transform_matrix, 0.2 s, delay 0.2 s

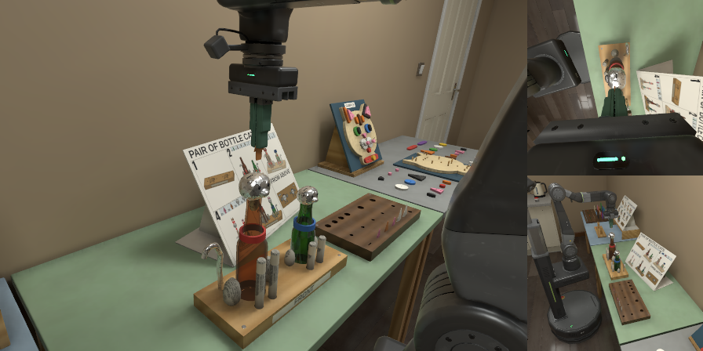R 411 -66 345, 0 0 -100, 98 -19 0, 0. Base. Camera 124 390 483, 48 -80 -35, -85 -53 5
matrix: 0.194 0.981 -0.001 0.411 0.981 -0.194 -0.002 -0.066 -0.002 -0.001 -1.000 0.345; gripper: 0.000
base: 0.000 0.000 0.000

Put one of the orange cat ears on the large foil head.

matrix: 0.195 0.981 -0.001 0.418 0.981 -0.195 0.006 -0.052 0.006 -0.002 -1.000 0.332
